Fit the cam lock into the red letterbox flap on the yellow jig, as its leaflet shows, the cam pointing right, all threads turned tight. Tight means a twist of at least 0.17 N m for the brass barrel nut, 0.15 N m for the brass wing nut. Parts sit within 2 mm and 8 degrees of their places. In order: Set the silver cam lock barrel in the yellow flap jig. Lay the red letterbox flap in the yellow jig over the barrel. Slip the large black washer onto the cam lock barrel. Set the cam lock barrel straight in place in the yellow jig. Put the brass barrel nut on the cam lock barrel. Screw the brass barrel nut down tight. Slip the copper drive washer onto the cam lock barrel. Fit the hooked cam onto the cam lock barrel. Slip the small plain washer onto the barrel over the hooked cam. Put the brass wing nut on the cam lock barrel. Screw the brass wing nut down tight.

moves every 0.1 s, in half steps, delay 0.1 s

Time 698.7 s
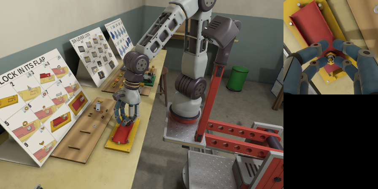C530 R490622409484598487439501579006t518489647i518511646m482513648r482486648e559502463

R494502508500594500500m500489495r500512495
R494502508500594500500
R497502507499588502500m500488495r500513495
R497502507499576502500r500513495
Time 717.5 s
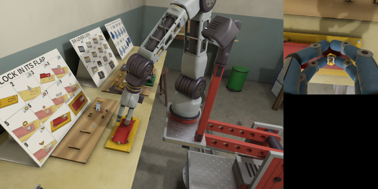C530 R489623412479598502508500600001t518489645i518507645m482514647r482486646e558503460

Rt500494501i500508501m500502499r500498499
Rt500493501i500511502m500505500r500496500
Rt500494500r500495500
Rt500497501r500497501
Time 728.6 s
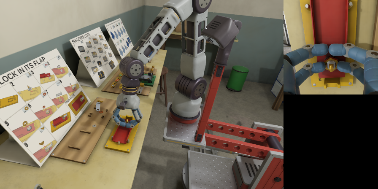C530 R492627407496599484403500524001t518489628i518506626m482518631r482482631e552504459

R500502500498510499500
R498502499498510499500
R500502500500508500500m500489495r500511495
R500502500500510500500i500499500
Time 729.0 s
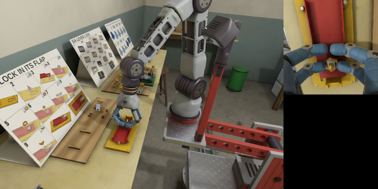C530 R492627407495599484405500530003t518488628i518507627m482519631r482482631e553504459

R500502500500510500500
R497502501500510500500t500501499i500499499
R497502501500508500500m500488494r500512494
R500502500500508500500t500501500
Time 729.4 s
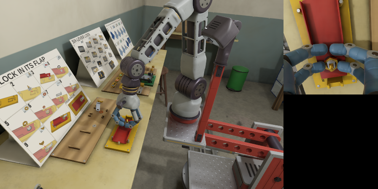C530 R492627407494599484406500535001t518489627i518506626m482519631r482482631e553504459

R498502499500510500500
R498502499500510500500
R497502501498516499500
R497502501497520501500
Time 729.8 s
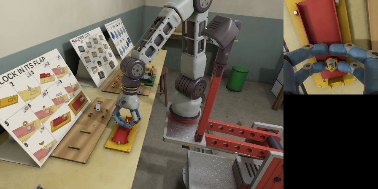C530 R492627407493599485408500540001t518489628i518506626m482519631r482482631e553504459

R497502501499520502500t500499500m500488495r500511495
R497502501500514500500m500489495
R499502502500510500500i500501501
R499502502500510500500
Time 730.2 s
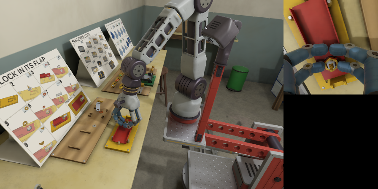C530 R491627407491598485413500550001t518488628i518506626m482519631r482482631e553503459

R499502502500510500500i500500501m500488494r500512494
R499502502500510500500t500501500i500499500
R499502502500514500500i500499499
R497502501500520500500r500513494
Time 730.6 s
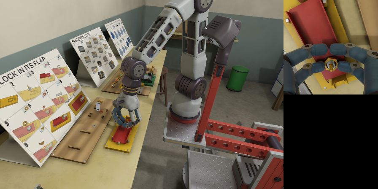C530 R491627408490598486417500556001t518489628i518506627m482519631r482482631e554503460

R497502503500526500500
R497502503500526500500r500513494
R497502503498526499500i500501500r500513494
R497504501498526499500t500499500
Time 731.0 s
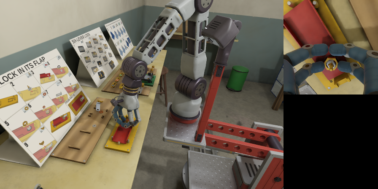C530 R490627408488599488429500570000t518489628i518506626m482519631r482481631e554503459

R497504503500526500500
R499504502500522500500
R497504501500514500500t500501500i500499500m500487494
Rt500501499m500486493r500514493
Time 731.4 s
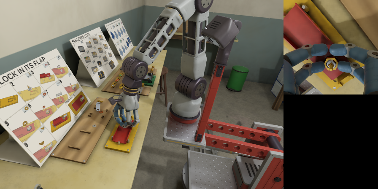C530 R490627409487599489439501579002t518488628i518506626m482520631r482482631e554503459

Ri500498499
R500502500499502502500
Ri500499500
hold
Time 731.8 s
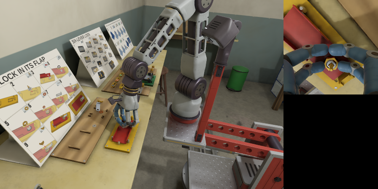C530 R490627409486598489441500580000t518489627i518505625m482520631r482482631e554503459

hold
R500504500500492500500t500499501i500502501m500488495r500512495
R501506498500484500500t500494502i500509503m500495497r500505497
R501508498500482500500t500488504i500517504m500502499r500497499
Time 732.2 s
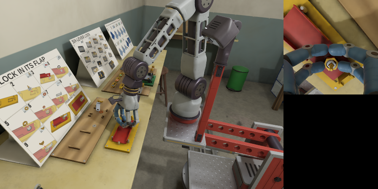C530 R490627409487598489436500576007t518486628i518509627m482520631r482481630e554503459

R501510498500484500500t500487504i500518504m500505500r500494500
R501508498500488500500t500491502m500506500r500493500
R501506498500492500500m500506501r500493501
Rm500502500r500497500
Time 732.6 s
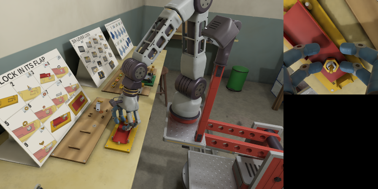C530 R490629408488599488430500572033t518475631i518524631m482525630r482474630e553504459

R500500500r500500501
R500498500r500501500
R500496500
R500496500
R500494500500498500500
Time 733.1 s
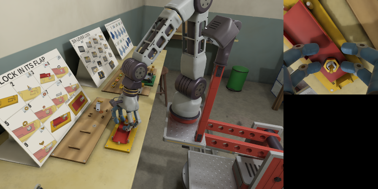C530 R490628408488599488430500571034t518474631i518525631m482525630r482475630e553504459

R500492500500494500500
R502490501500490500500
R503492499500482500500
R503494499500474500500
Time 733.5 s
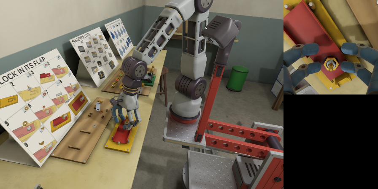C530 R490627408489599487427500568034t518474631i518525631m482525630r482475630e554503460

R503496497500468500500
R505498498500466500500
R505498498500464500500
R504498500500464500500
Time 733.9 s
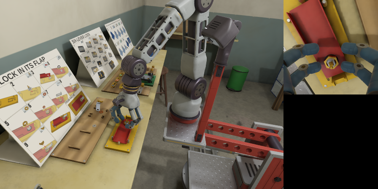C530 R491626408492599485413500550034t518474631i518525631m482525630r482475630e554503460

R503498499500464500500
R503498499500466500500
R505500498500466500500
R505500498500464500500
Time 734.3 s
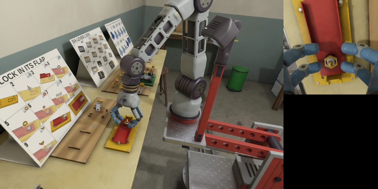C530 R492626408496599483403500524034t518474631i518525631m482525630r482475630e554503460

R505500498500464500500
R505498498500466500500
R505498498500468500500
R503500499500472500500
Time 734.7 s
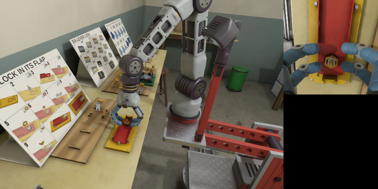C530 R493625407500598483400500502034t518474631i518525631m482525630r482475630e553503460

R503500499500480500500
R503500499500488500500
R500500500500494500500
hold
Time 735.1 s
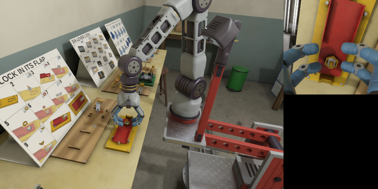C530 R494625407502598483401500489034t518474631i518525631m482525630r482475630e552504460

hold
hold
R500500500500504500500t500504500i500497500m500497500r500503500
R498500499500512500500t500502499i500497499m500497499r500503499
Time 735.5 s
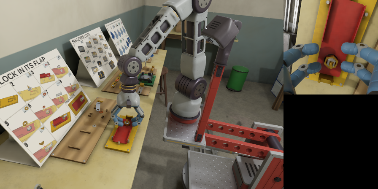C530 R494625407502598483400500491031t518476631i518524631m482524630r482476630e552504460

R496500498500520500500t500506497i500491496m500491496r500509496
R496500500500526500500t500501500i500499500m500498500r500502500
R496502500500530500500t500502499i500496499m500497499r500503499
R496502500500532500500t500505499i500492498m500493498r500507498
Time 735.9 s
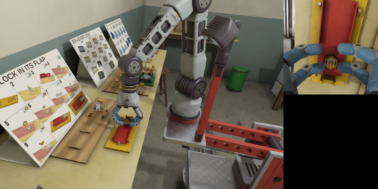C530 R493625407499598483400500506024t518479630i518520629m482520629r482480629e553504460

R496504500500530500500t500499500i500501501m500501501r500499501
R497504501500526500500t500498501i500504502m500503502r500497502
R497506501500516500500t500497502
R500506500
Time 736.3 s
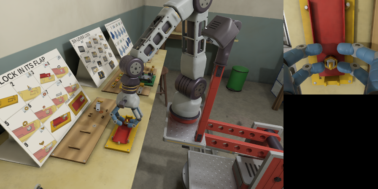C530 R492626407496599483403500524025t518479630i518520630m482520630r482480630e553504460

hold
R500502500
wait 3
Rt500505499i500497500m500497500r500503500
R501500498t500507499i500495500m500496500r500504500
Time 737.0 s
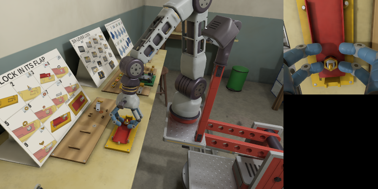C530 R492627407496598483403500524025t518480631i518521630m482521630r482480630e553504459

Rt500506500m500496500r500505500
Ri500495500m500496500r500505500
Ri500496500m500498500r500502500
Rt500497500i500499500m500499500r500501500
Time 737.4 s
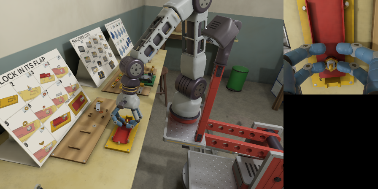C530 R492627407496599483403500524013t518486631i518515630m482518631r482483631e553504459

R500502500t500501498i500495497m500494497r500506497
Rt500505496i500490494m500488493r500513493
Rt500510494i500485491m500482490r500518489
Ri500489494
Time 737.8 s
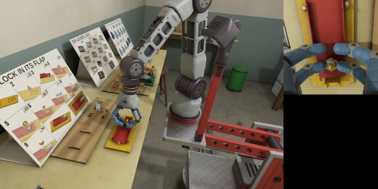C530 R492627407496599483403500524000t518490627i518506625m482518630r482483631e553504459

Rt500503499i500495498m500483491r500517491
Rt500499501i500500501m500486493r500514493
Rt500495502i500506503m500493496r500508496
Rt500493503i500509504m500497498r500504498
Rt500496502i500507503m500495498r500505498
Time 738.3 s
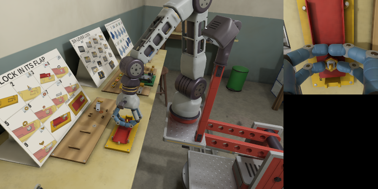C530 R492627407496599483403500524005t518487628i518508627m482518630r482483631e553504459

R500502500t500501500i500501500m500491496r500509496
R497502501500506500500t500505498i500494497m500487494r500512494
R497502501500514500500t500505497i500492496m500486493r500514493
R497502501500522500500i500494497
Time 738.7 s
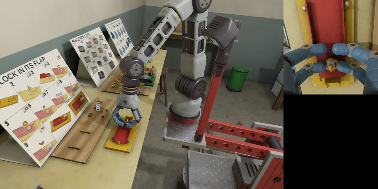C530 R492627407496599484404500527003t518489628i518508627m482518630r482482631e553504459

R497502501500524500500t500501499i500498499r500514493
R495502502500526500500t500500501m500487494r500513494
R495502502500526500500t500499501i500501501m500488494r500512494
R496502500497522501500i500502501
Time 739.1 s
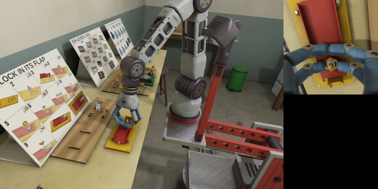C530 R491627407493599485410500544000t518490627i518505625m482518631r482482631e553504459

R497502501499516502500t500499500i500502501m500489494r500511494
R499502502500512500500t500499501i500502501m500490495r500511495
R499502502500510500500t500499501
R499502502498510499500m500489495
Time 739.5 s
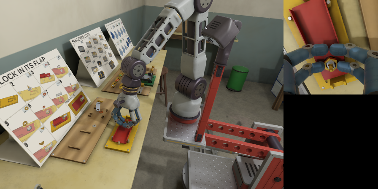C530 R491627407491598485414500551002t518489628i518507626m482519631r482481631e553503459

R499502502500510500500
R499502502500514500500t500500499m500488494r500512494
R499502502500520500500i500499499
R498502504500520500500
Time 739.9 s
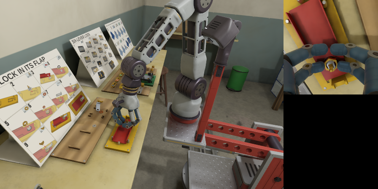C530 R490627407490598486419500559002t518489627i518507626m482519631r482481631e554503459

R498502504500516500500t500501500r500513494
R499502502500512500500t500501500i500499499m500486493r500514493
R499502502500510500500i500498500r500515493
R499502502500508500500
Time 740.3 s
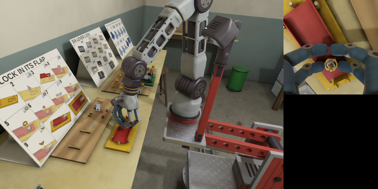C530 R490627408489599487425500566000t518489627i518506625m482519631r482481631e554503459

R500502500500508500500i500499500r500514493
R497502501500512500500
R497502501500518500500i500501500m500487493
R497502501498520499500t500499500m500487494r500513494
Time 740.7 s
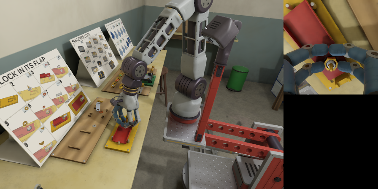C530 R490627408488599488430500571000t518490627i518505626m482519631r482481631e554503459

R497502501497516501500i500502501m500488494
R499502502499512502500
R499502502500510500500
R500502500500508500500t500501500i500499500m500487494
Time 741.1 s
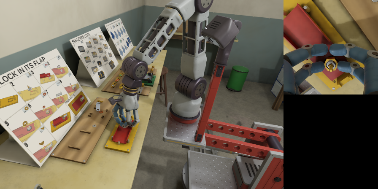C530 R490627409487598489437500578002t518489627i518507626m482519631r482481631e554503459

R500502500500508500500i500499499m500487493r500514493
R500502500500506500500m500486493
R500502500500504500500
Rm500487493
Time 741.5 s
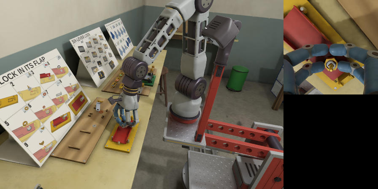C530 R489627409487599489440500580000t518490627i518506626m482519631r482481631e554503459

R500502500m500487494r500513494
Ri500500501
Rt500499500i500501501
R501504498500494500500t500496501i500505502m500491496r500508496
R501506498500486500500t500490502i500513503m500499498r500500498
R501508498500482500500t500487503i500517504m500505499r500494499
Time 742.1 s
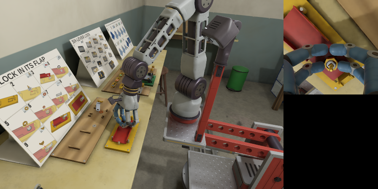C530 R490627409487599489437500577009t518485628i518510627m482519631r482481631e554503459

R501508498500484500500t500489503i500515503m500506500r500494500
R501506498500488500500i500509502m500507501r500493501
Rt500498500m500503501r500497501
R500500500499496502500
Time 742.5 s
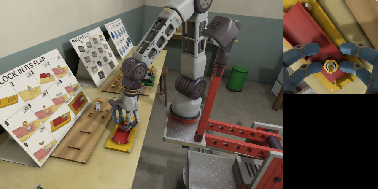C530 R490628408488599488430500572034t518475631i518525631m482525631r482474631e553504459

hold
Rr500501500
R500498500
R500496500
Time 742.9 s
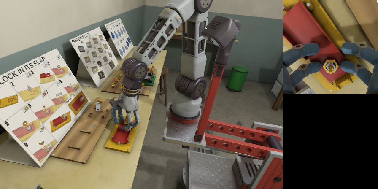C530 R490628408487598488430500571034t518475630i518525631m482525631r482475631e553504459

R500494500
R501492498500496500500
R503490499500490500500
R503492499500482500500
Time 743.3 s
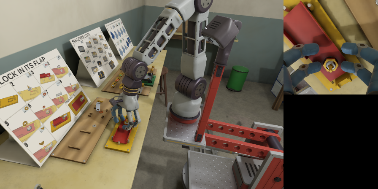C530 R490627408488598487428500570034t518475630i518525631m482525631r482475631e554503460

R504494500500474500500
R504496500500468500500
R504498500500466500500
R503498497500464500500
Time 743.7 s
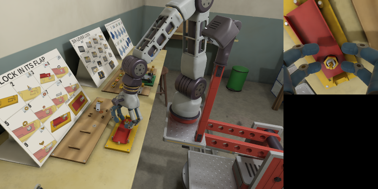C530 R491626408490598485416500555034t518475630i518525631m482525631r482475631e555503460

R505498498500464500500
R505498498500464500500
R504498500500466500500
R503500497501466498500
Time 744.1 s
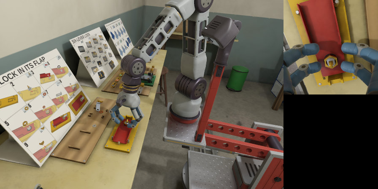C530 R492625407495598483404500530034t518475630i518525631m482525631r482475631e554503461

R505500498501464498500
R505500498500464500500
R504498500500466500500
R503498499500468500500
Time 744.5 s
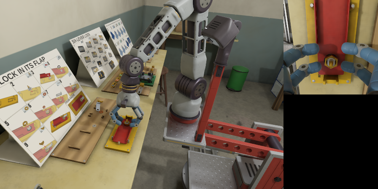C530 R493625407499598483400500508034t518475630i518525631m482525631r482475631e553503460

R503500497500472500500
R504500500500480500500
R503500499500486500500
hold
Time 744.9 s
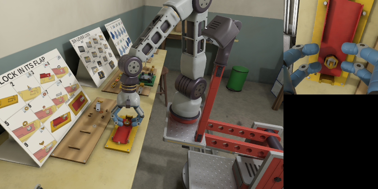C530 R494625407502598483401500489034t518475630i518525631m482525631r482475631e553504460

hold
hold
R500500500500506500500t500503500i500497500m500496500r500503500
R497502501500512500500t500502500i500497499m500496499r500503499
